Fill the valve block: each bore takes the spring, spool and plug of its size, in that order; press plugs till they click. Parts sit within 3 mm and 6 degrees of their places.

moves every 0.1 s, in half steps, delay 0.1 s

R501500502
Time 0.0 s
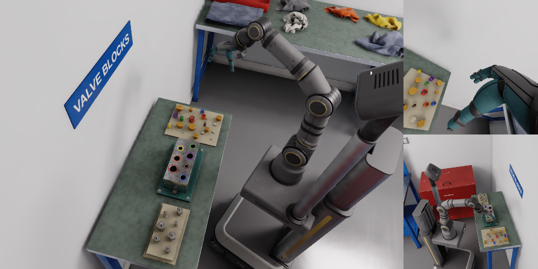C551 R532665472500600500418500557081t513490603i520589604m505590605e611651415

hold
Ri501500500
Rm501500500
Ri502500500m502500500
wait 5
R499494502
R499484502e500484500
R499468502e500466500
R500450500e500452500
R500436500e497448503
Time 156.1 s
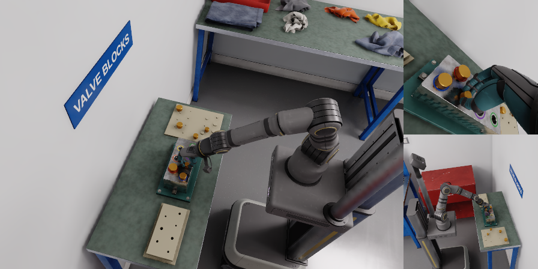C551 R504726396500600500407500537011t513526604i520549605m505550605e593634382

Rt500499500i500502500m500502500
Rt500498500i500503500m500503500
Rt500498500i500503500m500503500
Rt500497500i500503500m500503500
Rt500499500i500504500m500503500
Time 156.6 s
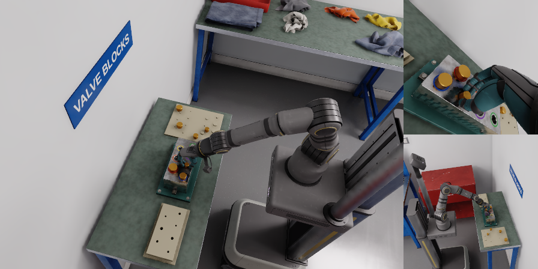C551 R504726396500600500407500537017t513524604i520552605m506553605e593634382

hold
Rt499500500m500502500
hold
Ri500501500
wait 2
R501480502
R500462506t500497500i500503500m500503500
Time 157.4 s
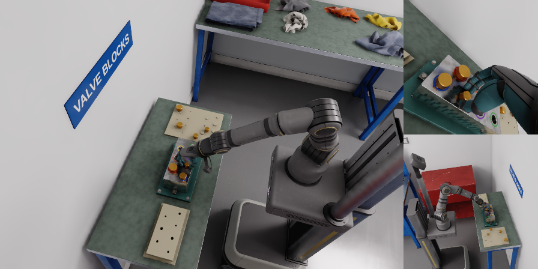C551 R504725396500600500407500537023t513522604i520557605m506557605e593634382

R495446528t500495500i500505500m500505500
R493450556
R487470589500502500500
R484496608
R481514619
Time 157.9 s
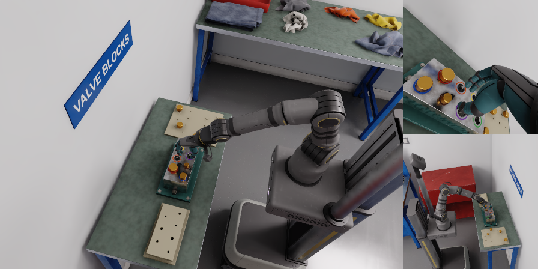C551 R503717404500600500407500538032t512518604i520561605m506562605e596631388

R482522623
R483524625
R483526625
R483526625500502500500
R483526625
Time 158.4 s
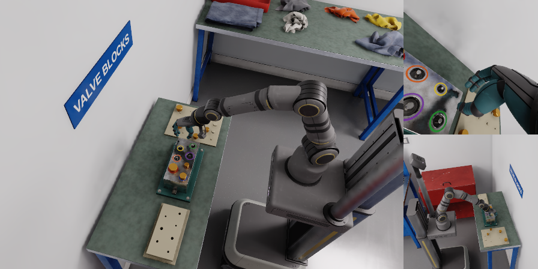C551 R499721430500600500407500538032t512517604i520562605m506562605e588634400

R485528625
R485534620
R488550599
R490564575
R493566543
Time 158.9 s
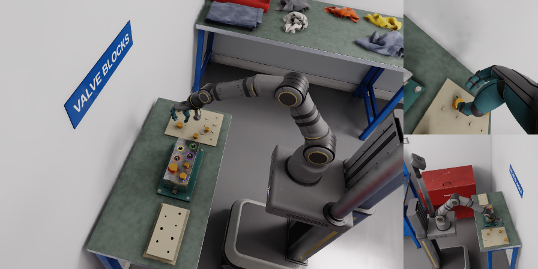C551 R496728455501600500408501539032t512517604i520562605m506562605e580642416

R497556519501502502500
R501536504
hold
hold
hold
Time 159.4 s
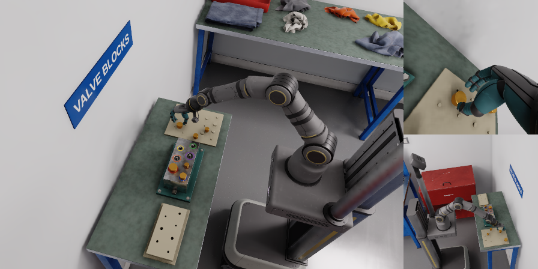C551 R495739461500600500408500539032t512517604i520562605m506562605e577648422

hold
R501514502
R501528502t500503500i500497500m500497500
R501528502t500505500i500495500m500495500
R500518500i500495500m500495500
Rt500504500i500495500m500495500
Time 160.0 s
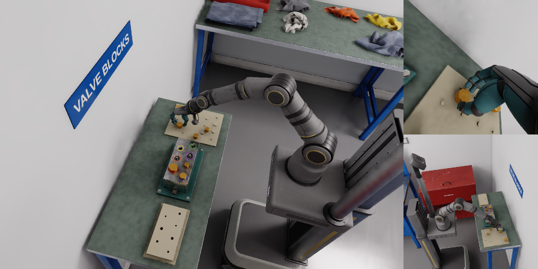C551 R495743461500600500408500539028t512519604i520559605m506560605e576649423

R500504500t500499500i500499500m500495500
R500504500t501503499i499498499m500498499
R500506500t501508498i499496499m500497498
Rt501514497i499494499m500496498
R500502500t501514497i499494499
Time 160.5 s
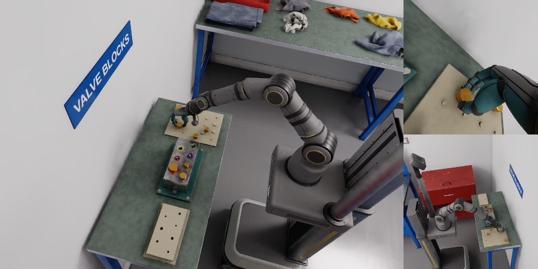C551 R495744461500600500408500539023t513521604i520557605m506556605e576650424

R500498500m499495499
R500492500i499493498m499494498
R499474498
R500452492
R500430471
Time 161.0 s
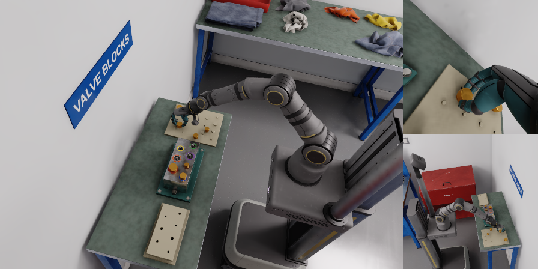C551 R495743460500600500408500539022t513522604i520556605m505556605e576649423

R499418444
R500416417
R500418402
R500424394
R498432388
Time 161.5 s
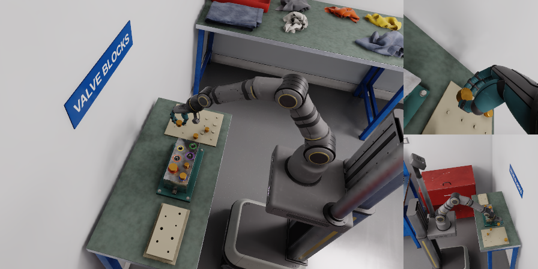C551 R495726448500600500408500539022t512522604i520556605m505556605e581640411

R499442384
R500450380
R501462375e529486432
R499474376e522492436
R498502388e509500443
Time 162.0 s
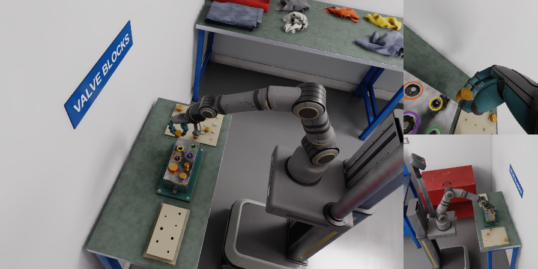C551 R495714422500600500408500540022t512522604i520556605m505556605e588634395

R498530411e497508453
R500548446
R499550475
R500536494
hold
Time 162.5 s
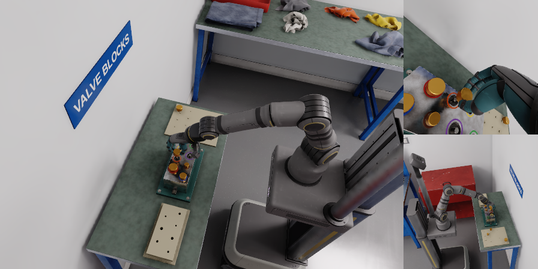C551 R494719405500600500408500539022t512522604i520556605m505556605e588635386

hold
hold
Rt500513496m500495498
hold
R501502502
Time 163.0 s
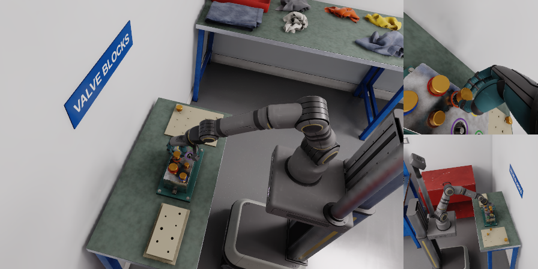C551 R495721405500600500408500539022t512522604i520556605m505556605e587636385

R501506504
R501510504
R499512502
R500514500
R500514500
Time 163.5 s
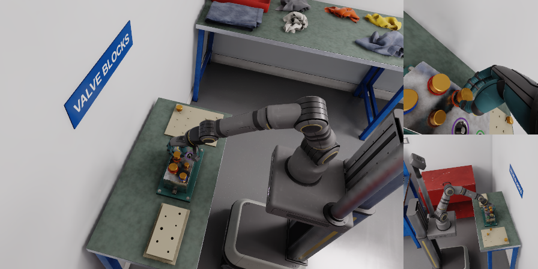C551 R495723405500600500408500539022t511522604i520556605m505556605e586636385

R501510502
hold
hold
R501500502
Rt502512497
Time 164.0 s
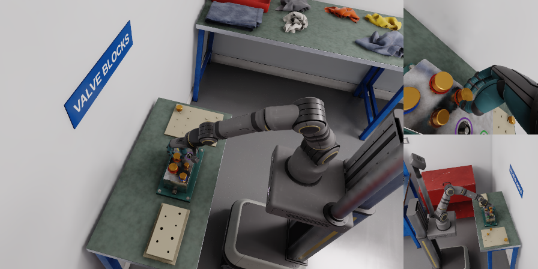C551 R495725405500600500408500539022t511522604i520556605m505556605e585637385

Rt502509498i499495499m500496499
R501502502t501503500i500498500m500499500
Rt500499500i500501500m500501500
Ri500501500m500501500
Rt500499500i500502500m500502500
Rt500498500i500502500m500503500
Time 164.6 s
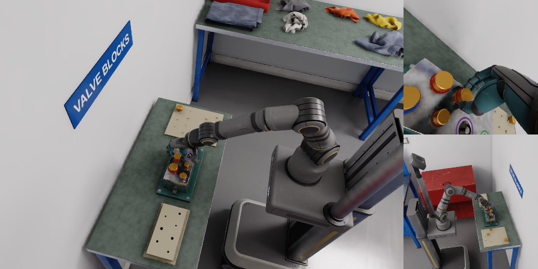C551 R495725405500600500408500539025t511520604i520557606m505557605e585637385

Rt500497500i500503500m500503500
hold
Ri500502500m500502500
Rt501499500
hold
hold
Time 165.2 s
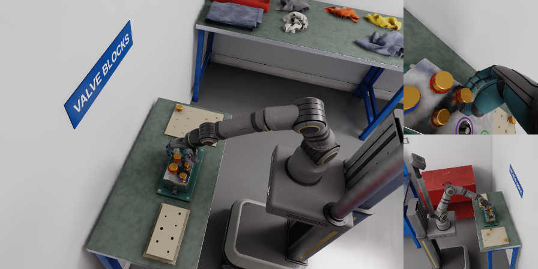C551 R495725405500600500408500539032t512517604i520561606m505562605e585637385

R499478502
R498458507t501498501i500502500m500501500
R498440532
R500438560t501499500
R499454596
R500474620
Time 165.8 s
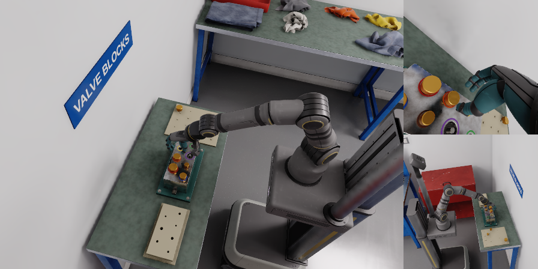C551 R494717409500600500408500539035t513516605i520563606m505563605e588635388

R497490633
R498498637
R498504637
R498510637
R498520637
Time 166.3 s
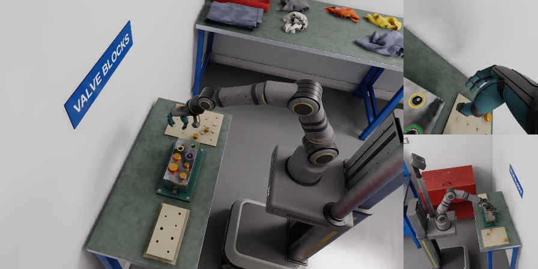C551 R494714436500600500408500539035t513516604i520563606m505563605e586635402

R498528635
R499536633
R499540631
R500546629
R499550625
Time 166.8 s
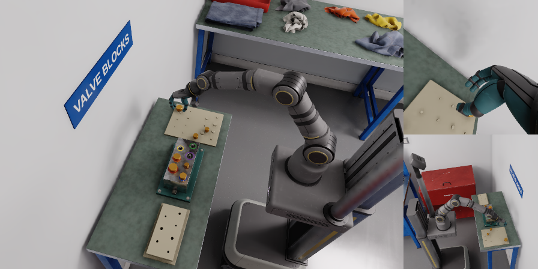C551 R494720466501600500408501539035t513516604i520563606m505563605e580643419

R500562604
R499574579
R500574546
R500562521
R500538506
